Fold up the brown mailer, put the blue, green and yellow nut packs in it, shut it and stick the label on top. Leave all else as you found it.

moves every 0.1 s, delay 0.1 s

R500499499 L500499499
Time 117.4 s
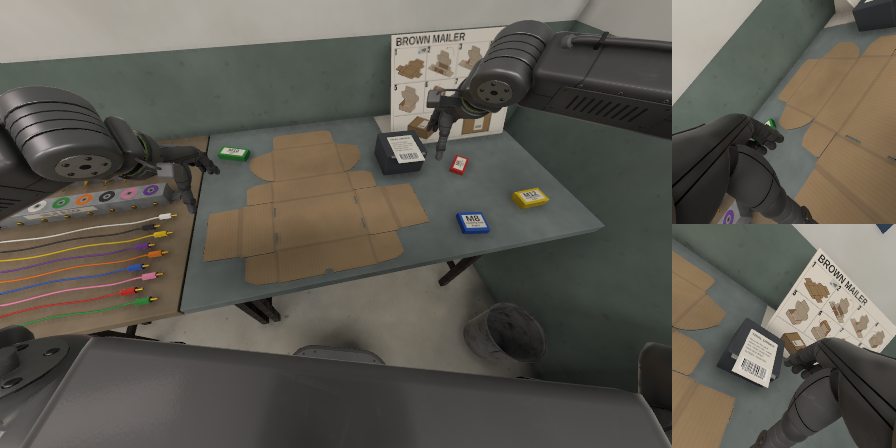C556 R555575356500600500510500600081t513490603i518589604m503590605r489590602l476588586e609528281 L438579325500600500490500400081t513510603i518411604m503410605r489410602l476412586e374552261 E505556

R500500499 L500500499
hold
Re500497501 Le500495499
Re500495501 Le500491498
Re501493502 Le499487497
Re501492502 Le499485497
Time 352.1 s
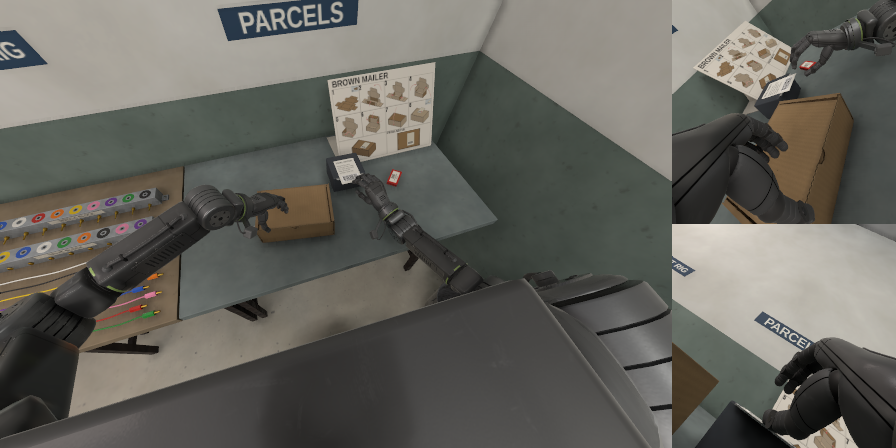C558 R518644373443538573477407530026t512520604i518558605m503559606r490560603l477561592e577617276 L460631335510599503446508416059t512497605i517425605m503425605r489424602l477423591e393589259 E484558

hold
R500500499
hold
hold
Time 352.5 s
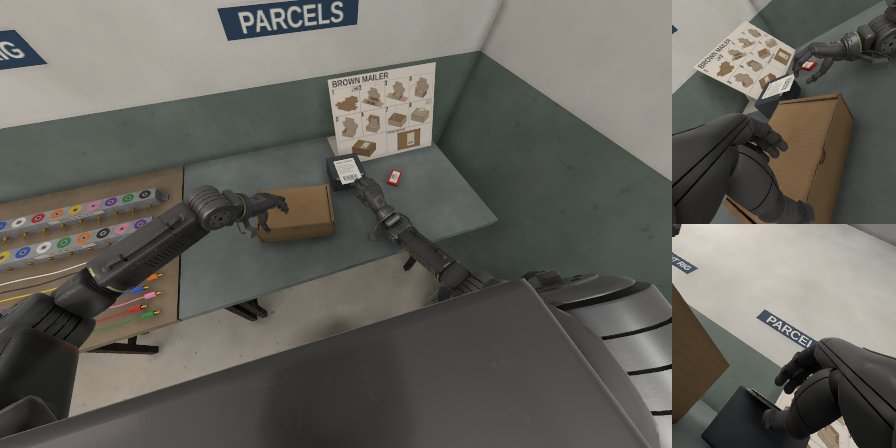C558 R518646374444538574477407530026t512520604i518558605m503559606r490560603l477561592e576617277 L460631335511599503446508416059t512497605i517425605m503425605r489424602l477423591e393589259 E484558

R497500509
R495500519
R493499527
R493499528
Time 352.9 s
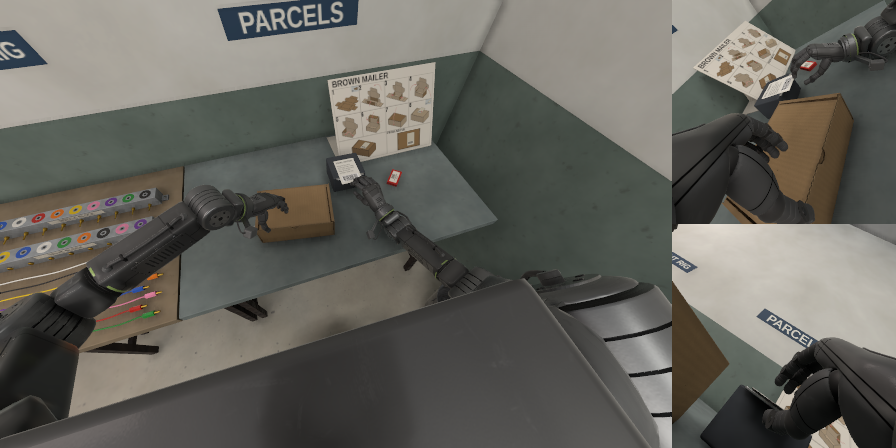C558 R517646377444538573477407530026t512520604i518558605m503559606r490560603l477561592e574617279 L460631335511599503446508416059t512497605i517425605m503425605r489424602l477423591e393589259 E484558

R494499519
R497499509
hold
hold
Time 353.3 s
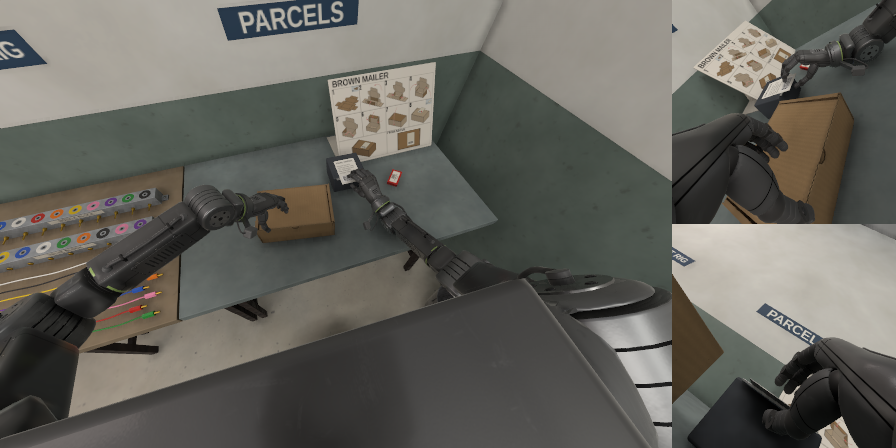C558 R515646384444538573477407530026t512520604i518558605m503559606r490560603l477561592e569615286 L460631335511599502446508416059t512497605i517425605m503425605r489424602l477423591e393589259 E484558

hold
R500499499
hold
hold
R500499500
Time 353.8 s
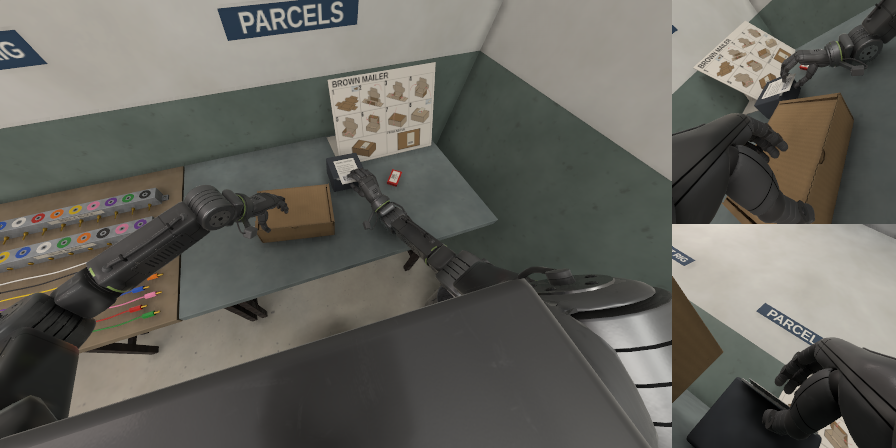C558 R515646384444538573477407530026t512520604i518558605m503559606r490560603l477561592e569615287 L460631335511599502446508416059t512497605i517425605m503425605r489424602l477423591e393589259 E484558

hold
hold
hold
Rt500502500i500498500m500496499r500496500l500498500
Rt500504500i500495500m500494499r500494500l500495500
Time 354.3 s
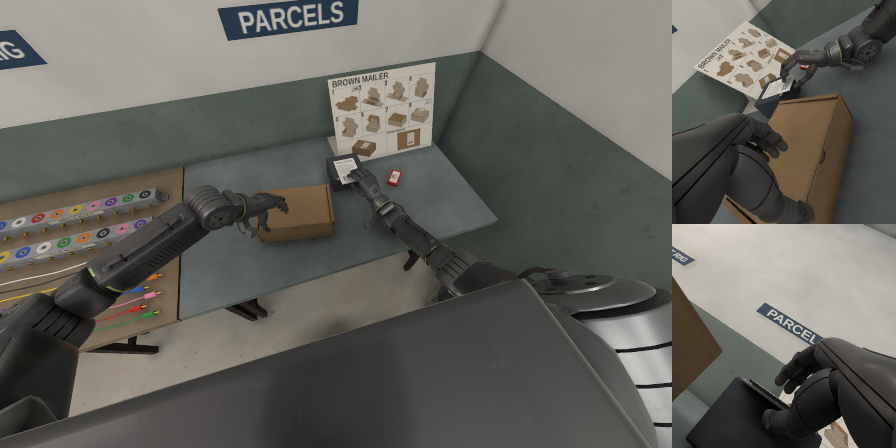C558 R515646385444538573477407530026t512520604i518558605m503559606r490559603l477561592e569615287 L460631335511599503446508416059t512497605i517425605m503425605r489424602l477423591e393589259 E484558

Rt500504500m500494500r500494500
Rt500504500i500495500m500495500r500494500l500495500
Rt500504500i500495500m500495500r500494500l500495500
Ri500495500m500495500r500494500l500494500
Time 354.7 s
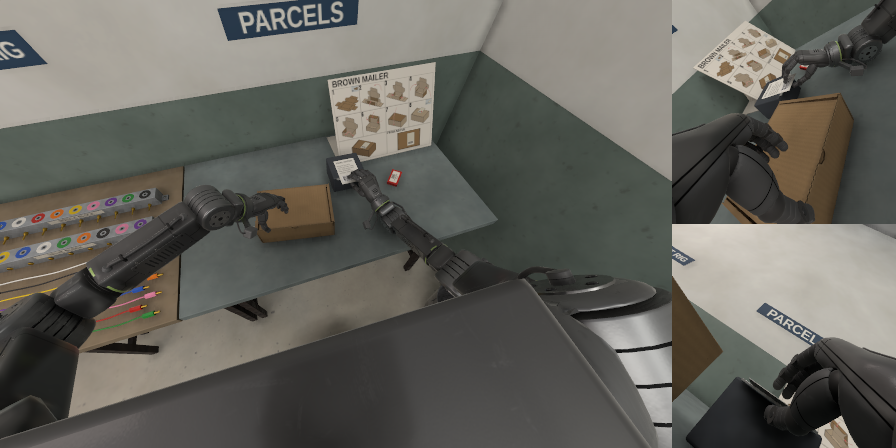C558 R515646385444538573477407530015t512525604i518553605m503551605r490552603l477555592e569615287 L460631335511599503446508416059t512497605i517425605m503425605r489424602l477423591e393589259 E484558

Rt500504500i500495500m500495500r500494499l500494500
Rt500504500i500495500m500495500r500494499l500494500
Rt500504500i500495500m500495500r500495500l500494500
Rt500504500i500494500m500496500r500497500l500495500
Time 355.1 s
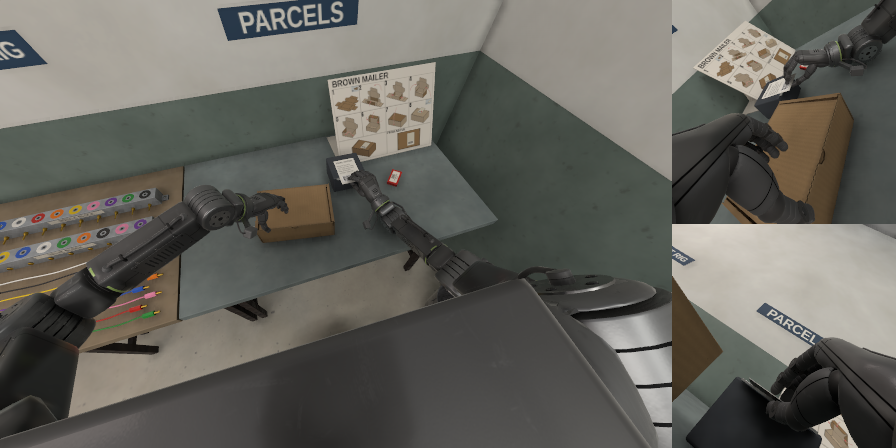C558 R515646385444538573477407530003t513530604i518546606m503545606r489544602l477547592e569615287 L460631335511599503446508416059t512497605i517425605m503425605r489424602l477423591e393589259 E484558

Rt500504500m500499500
R500500499
Rt501506498i499496498m501497498l500496500
Rt501513495i499493497m501494497r500498499
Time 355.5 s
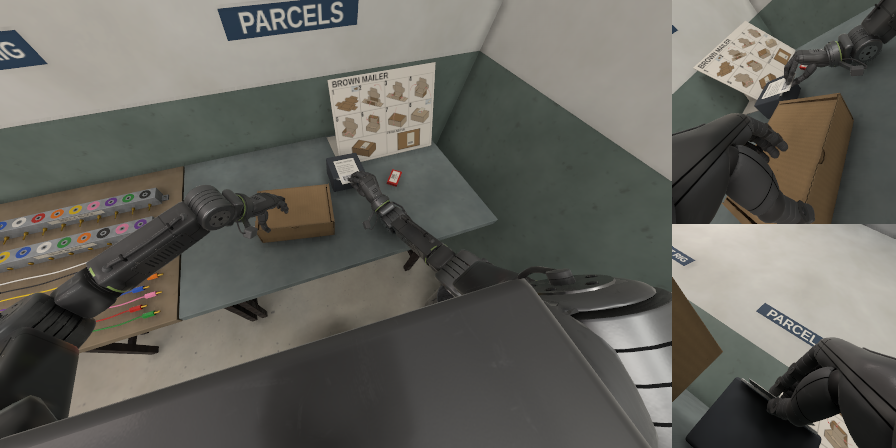C558 R515646385444538573477407530000t513531605i518544606m503545606r489543602l477544592e569615287 L460631335511599503446508416059t512497605i517425605m503425605r489424602l477423591e393589259 E484558

Rt502518493i499490496m501493497r501497499
Rt502517493i499490496
hold
Ri499490496m500493497
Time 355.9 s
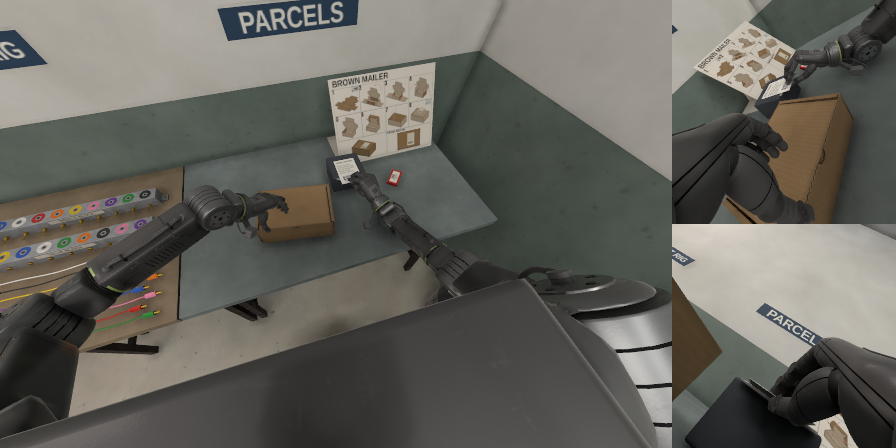C558 R515646385444538574477407530000t513533604i517543606m504543606r490542602l477540592e569615287 L460631335511599503446508416059t512497605i517425605m503425605r489424602l477423591e393589259 E484558

hold
hold
R500488499 L493496508500506501500t500495500i500505500m500506500r500506500l500509501
R500477499 L486493517500512501500t500490500i500511500m500511500r500512500l500514501
R500467499 L479495526500518501500t500489500i500512500m500512500r500512500l500514501
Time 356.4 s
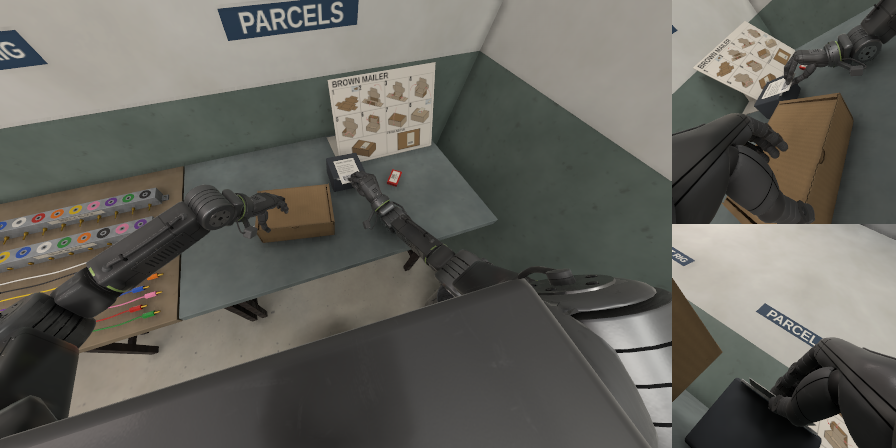C558 R515644385444538574477407530000t512534604i517543606m504542605r490541602l477540592e571615286 L459631337510599502443507418054t512494605i517428605m503428605r489427602l477428592e392588261 E484558

R501463498 L476501530500521501500t500490500i500511500m500511500r500511500l500505500
R501461497 L474505533500523501500t500492500i500505500m500505500r500505500l500503500
R499462497 L474506532500522501500t500497500i500504500m500504500r500504500
R495462495501501500500 L482504523501516501500t500497500
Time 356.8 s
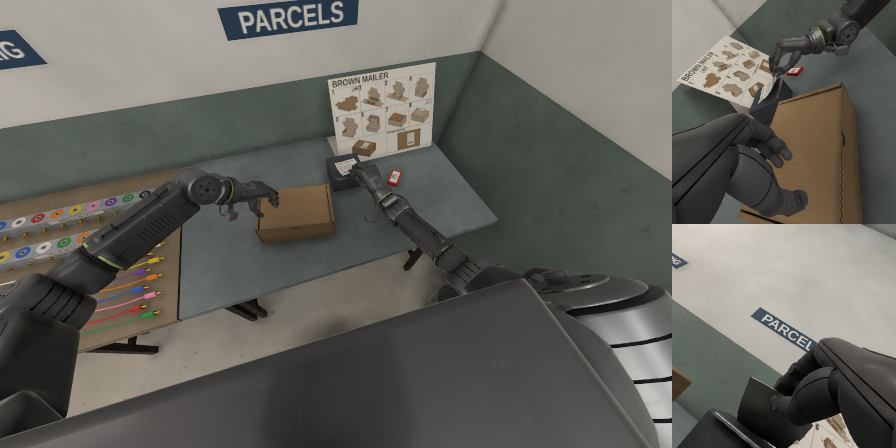C558 R515634385444538573477408530000t513535603i517543606m504542605r490540602l477540592e576614284 L452631346509600499427506432031t512483605i517439605m503439605r489439602l477438592e395585266 E484558

R488464490 Lt501495499i500504499m500502500
R475473478501502501500 Lt500498500i500501500
R463484467501504501500
R454493459501505501500
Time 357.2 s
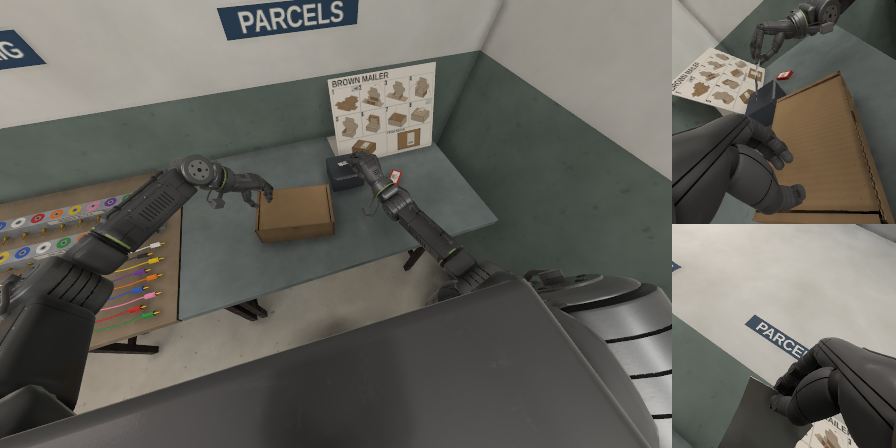C558 R512623382445538574477408530000t513535603i517543606m504542605r490540602l477540592e578615279 L447632351508600498418506443024t513479604i517443605m504442605r490441602l477439592e398584271 E484558

R451497458501505501500 L499499498500500500500
R450499458501505500500
R451499458501505500500t502513495i500489495
R451500457501505501500
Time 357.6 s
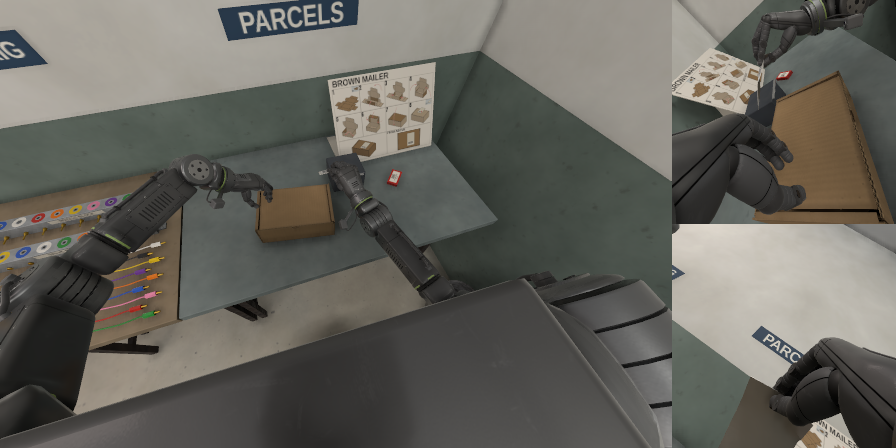C558 R494621367450537578480407531000t513535603i517543606m504542605r490540602l477540592e559625262 L447632351508600498418506443025t512480605i517442605m504442605r490441602l477439592e399584271 E484558

R452500458501505501500 L501499499
R457504462501504501500i498491496e457501466
R464508469500503500500e468499476
R478508480
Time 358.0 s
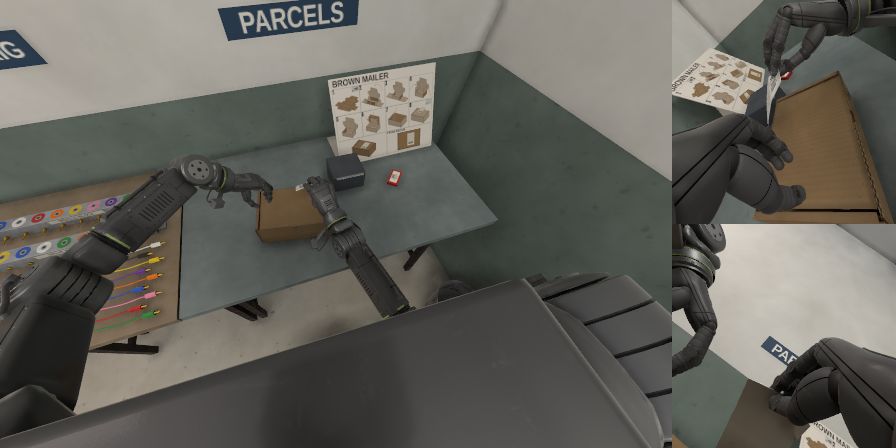C558 R478622354454536581482407531000t513534604i519542605m504542606r490540602l477540592e544626249 L447632352508600498418506443025t512480605i517442605m504442605r490441602l477439592e399584272 E484558

R490504491500501500500
R498501497
hold
hold
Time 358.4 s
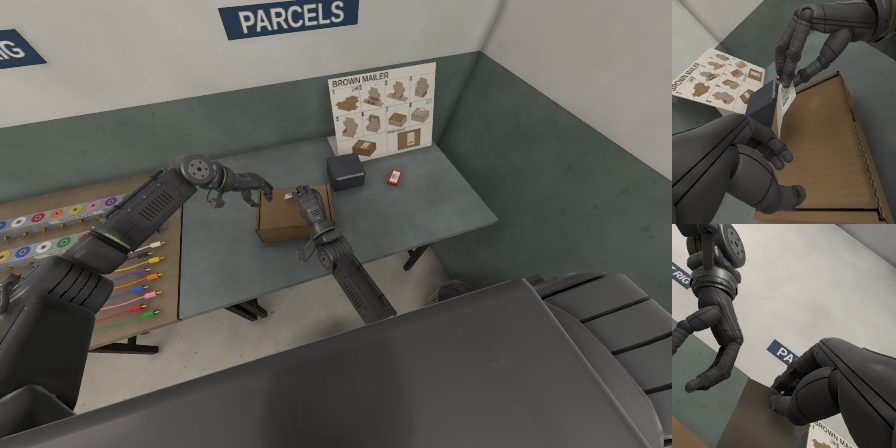C558 R474623351455536582482407531000t513534604i519542605m504542606r490540602l477540592e541625247 L447632352508600498418506443025t512480605i517442605m504442605r490441602l477439592e399584271 E484558

hold
hold
hold
R502500499 L502499500
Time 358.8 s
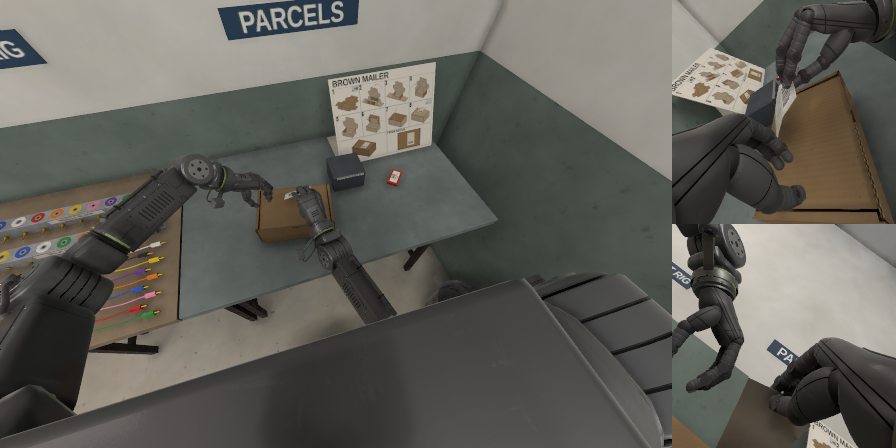C558 R474623351455536582482407531000t513534604i519542605m504542606r490540602l477540592e541625247 L447632352508600498418506443025t512480605i517442605m504442605r490441602l477439592e399584271 E484558

hold
hold
hold
hold
R501507499
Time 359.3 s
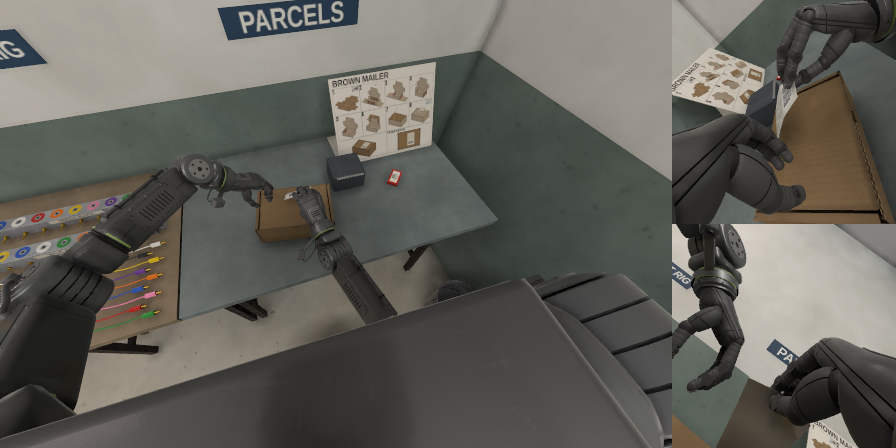C558 R474624351455536582482407531000t513534604i519542605m504542606r490540602l477540592e542625247 L447632352508600498418506443025t512480605i517442605m504442605r490441602l477439592e399584272 E484558

R501515498e507501507
R502521495e510501507
R503522493e512501506 L503500500
R503522491 L511500504
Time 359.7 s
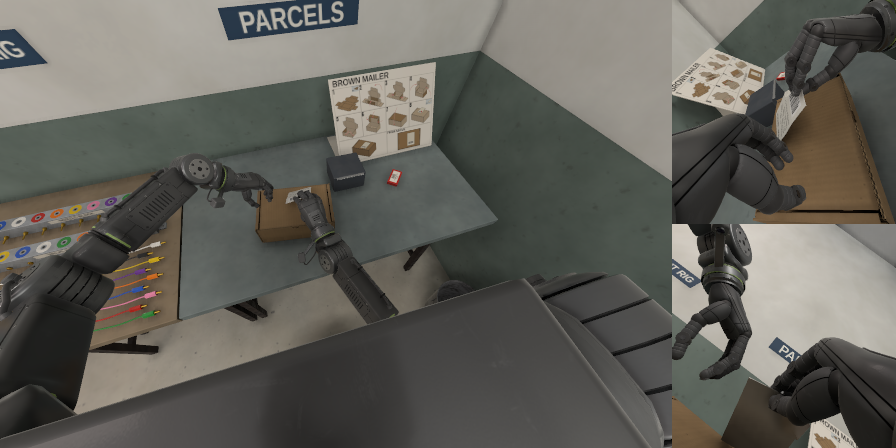C558 R474629350455536582483407531000t513534604i519542605m504542606r490540602l477540592e543626248 L447632352508600498418506443025t512480605i517442605m504442605r490441602l477439592e399584272 E484558

R502522491 L521501509
R502522491 L528502513
R502521492 L531502515
R502515494m500493496 L531502515
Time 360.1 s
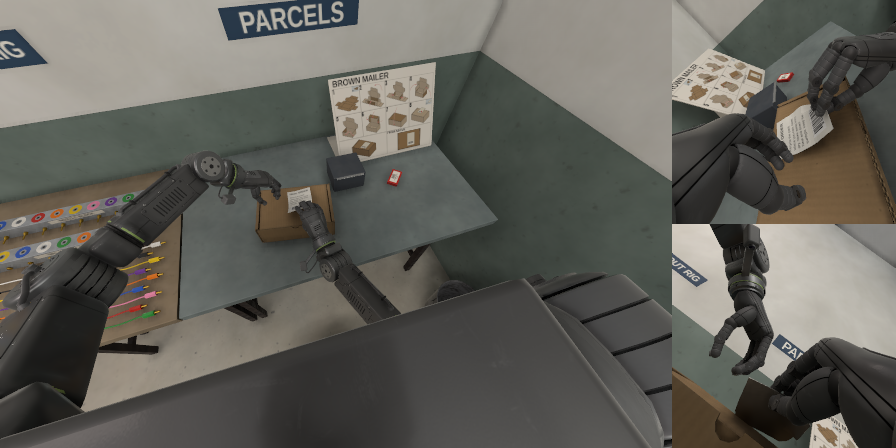C558 R475637347455536582483407531000t513534604i519542605m504542606r490540602l477540592e546626249 L455633356508600498418506443025t512480605i517442605m504442605r490441602l477439592e405585276 E484558

R501508497 L531503514
L531505511
L530508508
L530509505
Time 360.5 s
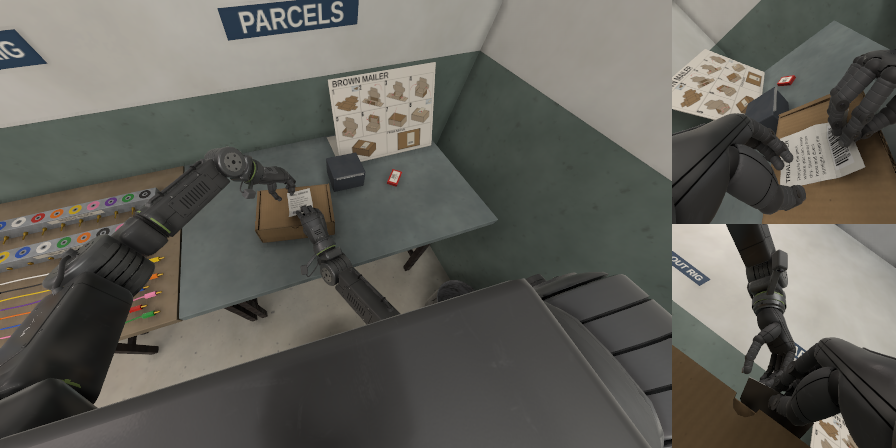C558 R475639346455536582483407531000t513534604i519542605m502542605r490540602l477540592e546626249 L464634360508600498418506443025t512480605i517442605m504442605r490441602l477439592e411585281 E484558

L529511504
L521513502
L511515501
L504517499
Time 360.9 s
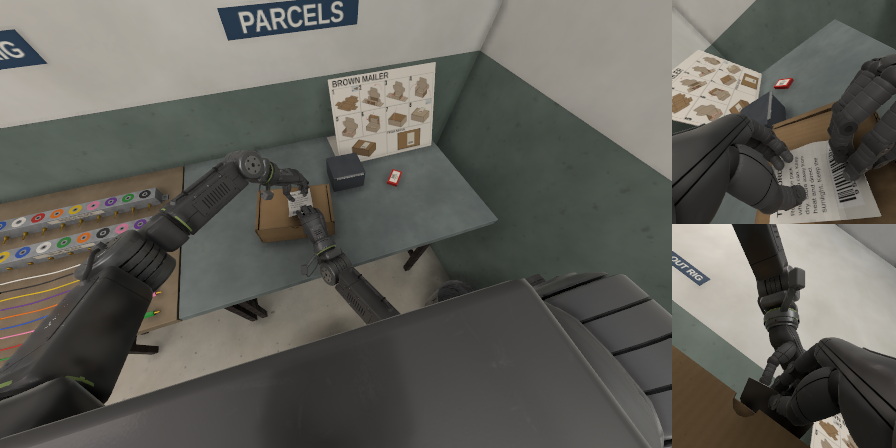C558 R475639346455536582483407531000t513534604i519542605m502542605r490540602l477540592e546626249 L473638361508600498418506443025t512480605i517442605m504442605r490441602l477439592e417587284 E484558

L501516499e506503501
L500511499
hold
Ri497490496m501496498 Lm500499500
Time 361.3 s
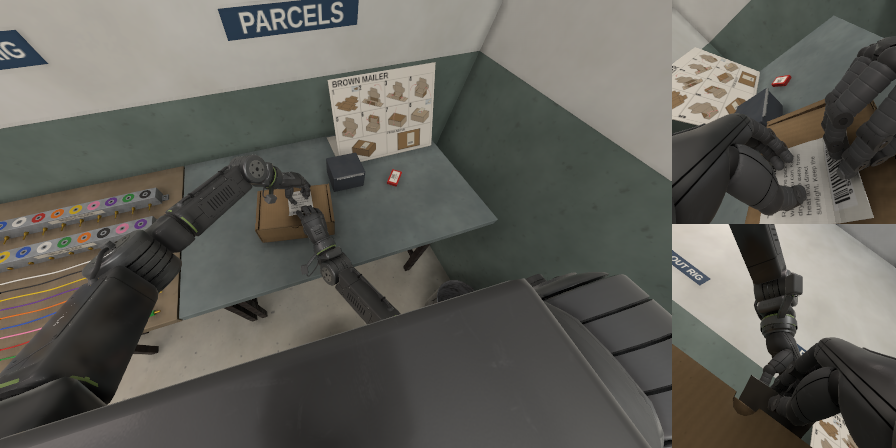C558 R475640347455536582482407531000t513533604i519542605m503541605r490540601l477540592e546626250 L473642362508600498418506443026t513480605i517442605m504442605r490441602l477439592e419588285 E484558

hold
hold
R500497499t501508498i501495498m500498499 Lm500499501
R500496499t501500500i502500500m499500500
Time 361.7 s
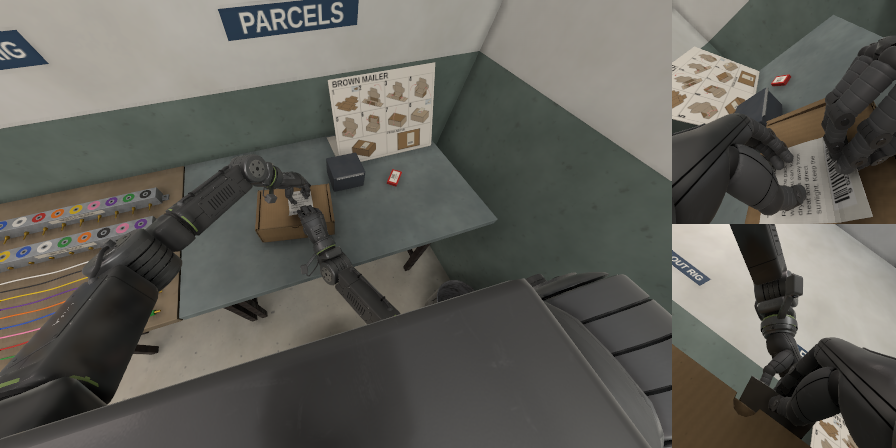C558 R475640347455536582482407531000t513533604i516542605m503541605r490540601l477540592e546626250 L473642362508600498418505443026t513480604i517442605m504442605r490441602l477439592e420587285 E484558

R500494499t501499500i502501500m500501500r500501500l500501500
R500494500t501499500i501502500m500502500r500502500l500502500 Lm499499501
R501494500t501500499i500503500m500503500r500503500l500503500 Lt498499500
R501495500t501500499i500504500m500503500r500504500l500504500 Lm499498501
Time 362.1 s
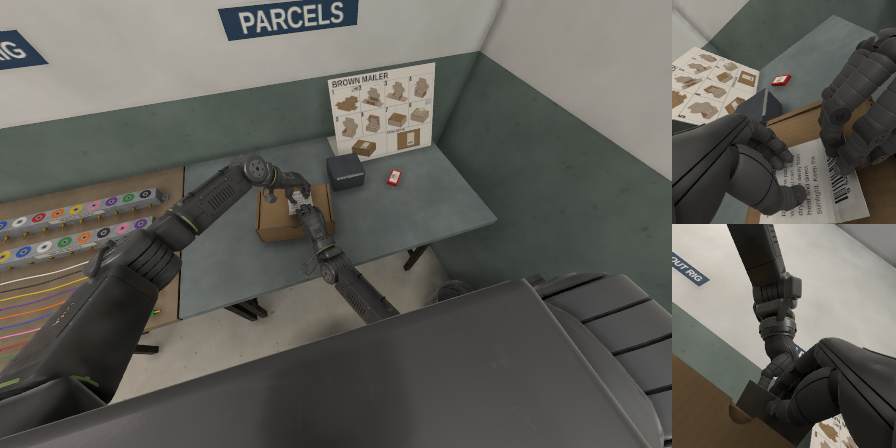C558 R474638347455536582482407531002t512528605i518543605m503542605r490541601l477542592e546626250 L473642362508600498418505443026t513480604i517442605m503442605r490441602l477439592e420587285 E484558

R501496500t501495499i500510500m500511500r500507500l499512500 Lm500498501
Rt501489498i500515500m500515500r500516501l499515500
Rt501485498i500515500m500517500l500517500
Rt500486498m501511500
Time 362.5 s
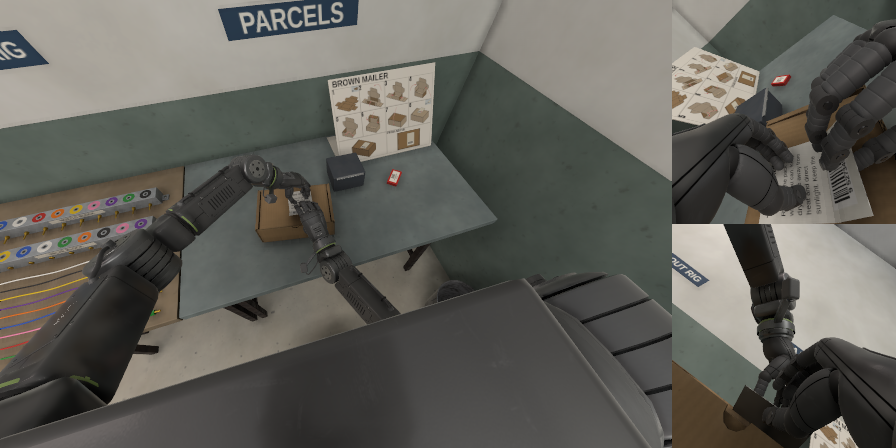C558 R474637347455536582482407531024t513519604i518556605m503555605r490553602l476555592e546626250 L473642362508600498418506443026t513480604i517442605m503442605r490441602l477439592e420587285 E484558

Rt499491499r499507500l501507499
R501500499
R502501493l500502500
R503500484
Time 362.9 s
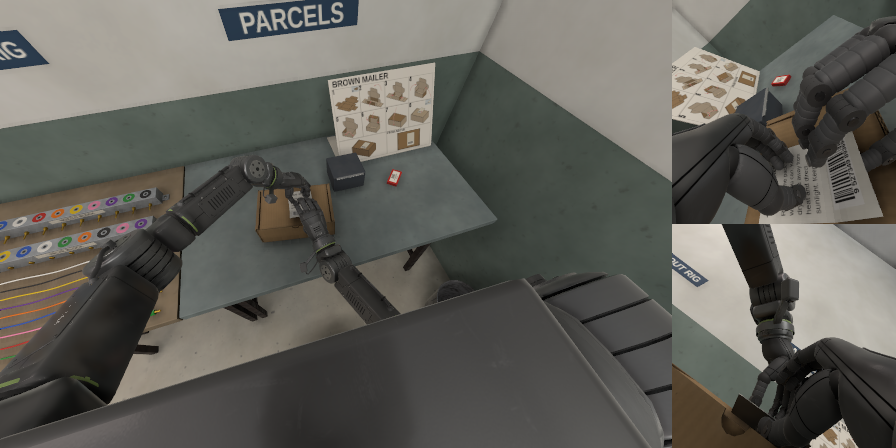C558 R474637347455536582483407531039t513511603i518562605m504563605r489562602l477564591e546626250 L473642362508600499418506443025t513480604i517442605m503441605r490441602l477439592e420587285 E484558

R505500475t499496500 Lt497500501
R506499467t500497500 L500507498
R507498467t502498500
R505498476 Lt493499500
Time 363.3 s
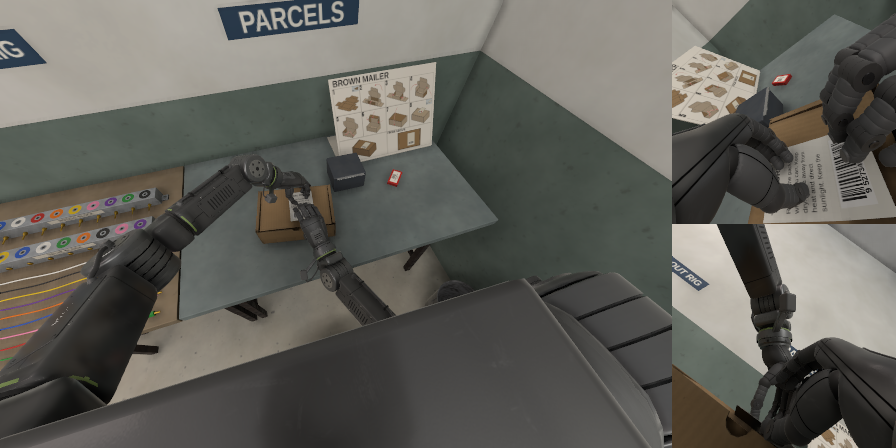C558 R476636338455536582482407531040t512510604i518562605m504563605r489563602l477565592e548625241 L473642362508600498418505443025t514479605i517442605m503441606r490441602l477439592e419587285 E484558

Rt501501500 Lt494500500
Rt500506500 Lt496501500
Lt497502500
Rt500505500 Lm500499500
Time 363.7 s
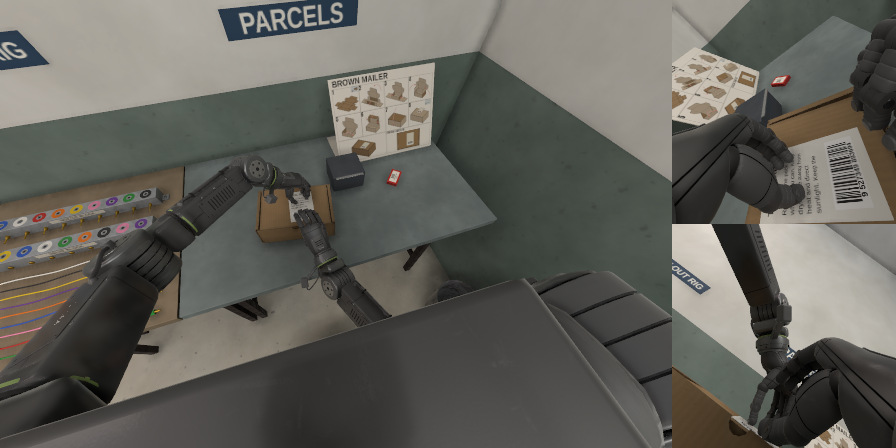C558 R476636337455536582482407531038t512512604i518562605m504563605r489563602l477565592e548625240 L473642362508600498418506443025t512479605i517442605m503441606r490441602l477439592e419587286 E484558

hold
Lt496502500
R500501502
R499502502
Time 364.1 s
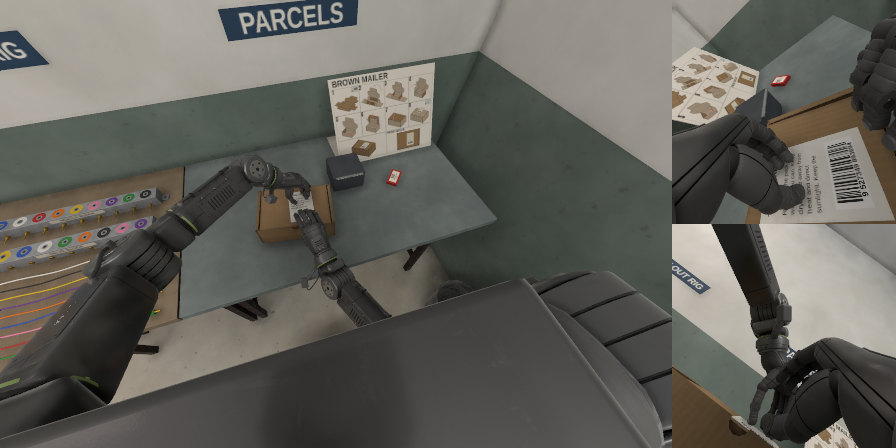C558 R476636337455536582482407531034t513516604i518562605m504563605r489563602l477565592e548625240 L473642362508600498418505443025t513479604i517442605m503441605r490441602l477439592e419587286 E484558

Lt496503500
hold
R500500501
L499507500
hold
R502500500 L499505500t496503501
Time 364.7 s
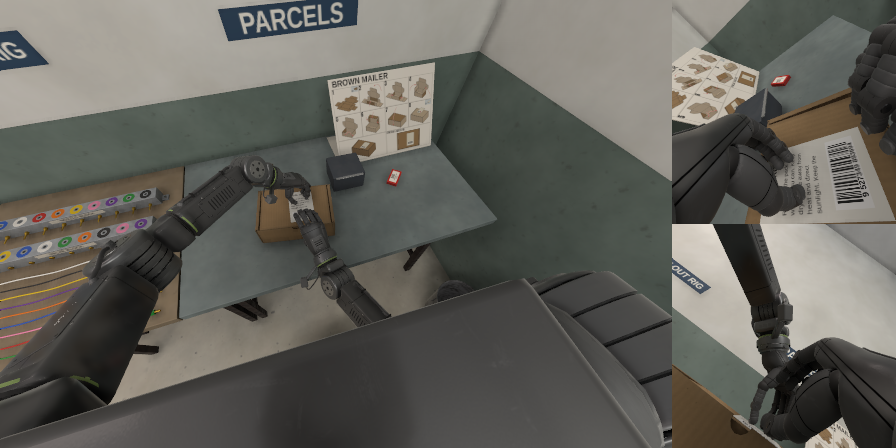C558 R475636337455536582483407531034t513516604i518562605m504563605r489563602l477565592e548625241 L473642362508600498418506443025t513480604i517442605m503441605r490441602l477439592e419587286 E484558

R514497499 L499493500m500499501
R527494497 L499482498
R538490496 L501481488
R542488493 L504487474t502499500m500501500
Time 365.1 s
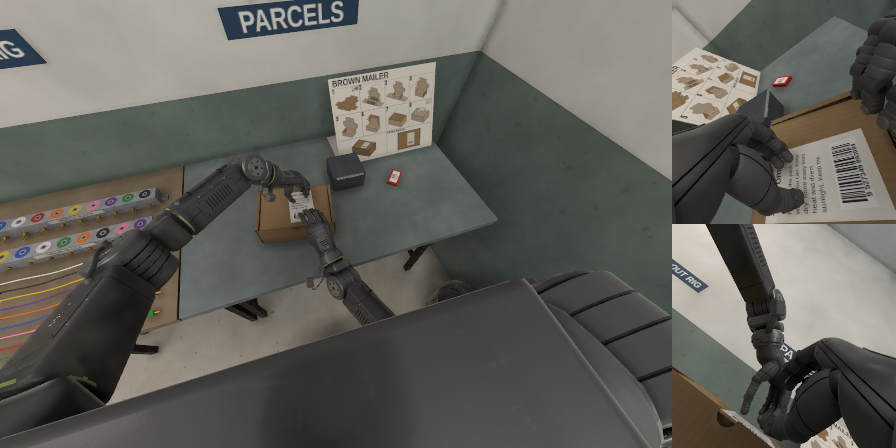C558 R481635336455536582482407532034t513516604i518563605m504563605r489563602l477565592e551625238 L473639361508600498418506443028t509482605i517442605m503440606r490441602l477439592e419587284 E484558

R543488492 L505496463t503498500m500501499
R542489493 L505501462
R542489495 L503507473
R542489495 L502513486
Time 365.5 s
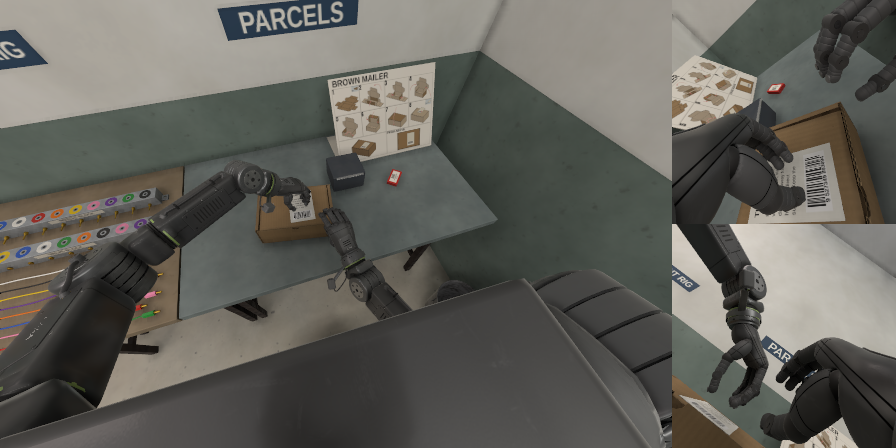C558 R495631334455536582482407532034t513516604i518563605m504563605r489563602l477565592e563623234 L474637351508600499418506443026t512481605i517442605m503441605r490441602l477439592e410588279 E484558

R543490495 L501517495
R540490495 L501516498
R529493496 L501511498
Lt501499500
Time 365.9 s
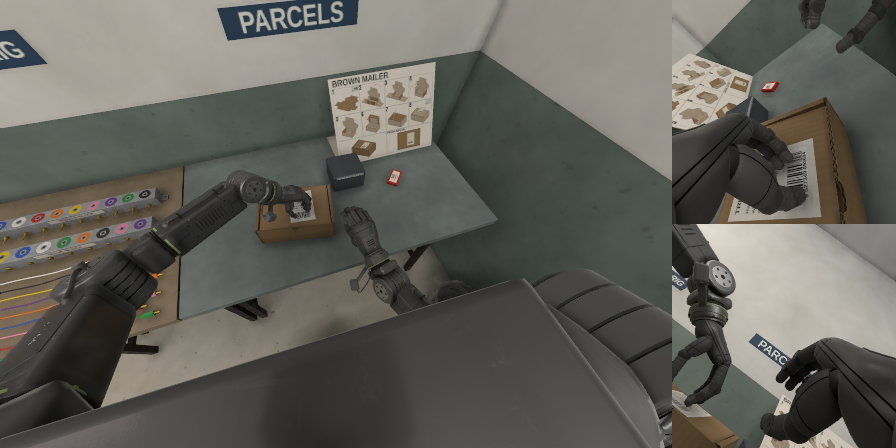C558 R510628332455536582482407532034t513516604i518563605m504563605r489563602l477565592e577618231 L474642349508600499418506443026t511480605i517442605m503441605r490441602l477439592e410590277 E484558

L500506499
hold
Lt503500500
hold
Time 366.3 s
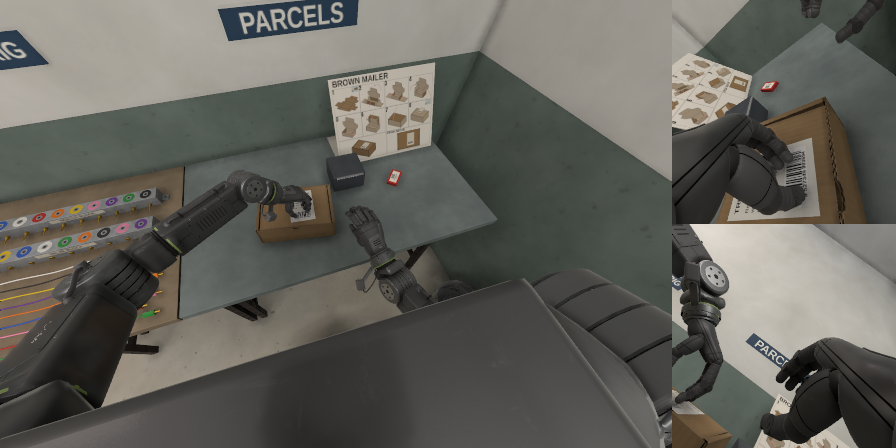C558 R511627332455536582482407531034t513516604i518563605m504563605r489563602l477565592e578618231 L474642349508600498418505443026t512480605i517442605m503441605r490441602l477439592e410590278 E484558

hold
hold
R501499499
hold
Lt503499500
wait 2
Rt500494500i500506500m500506500r500507500l500506500 L501488499t503506501i500493500m500494500r500494500l500494500
Rt500488500i500512500m500512500r500512500l500511499 L497472499t503513501i500488500m500488500r500488500l500489500
